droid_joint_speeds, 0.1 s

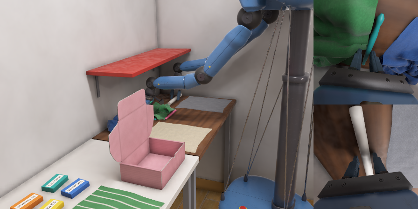R joints -6 41 38 0 -72 -90, 680 -148 21, 14 1 -99, -98 -10 -14, 41. L joints 4 32 53 -1 -65 2, 691 262 21, 34 4 -94, -11 99 0, 26. Torso joints 719. Base. Camera -294 1677 642, 50 -81 -31, -86 -51 -5

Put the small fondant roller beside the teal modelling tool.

[0.00, 0.00, 0.00, 0.00, 0.00, 0.00, 0.99, 0.00, 0.00, 0.00, 0.00, 0.00, 0.00, 1.00, 0.000, 0.000, 0.000, 0.00]
